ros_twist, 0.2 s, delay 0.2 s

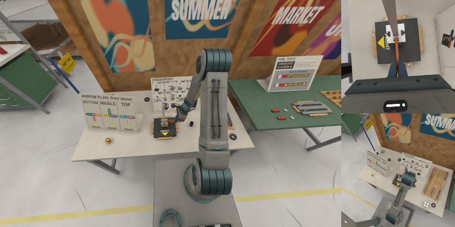R 486 82 100, -1 41 -91, 100 2 -1, 5. Base. Camera -2 146 833, 60 -3 -80, -6 -100 0

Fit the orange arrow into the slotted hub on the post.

twist: {linear: {x: 0.000, y: 0.000, z: -0.009}, angular: {x: 0.00, y: 0.00, z: 0.00}}
gripper: {position: 0.000}
cmd_vel: {linear: {x: 0.000, y: 0.000}, angular: {z: 0.00}}
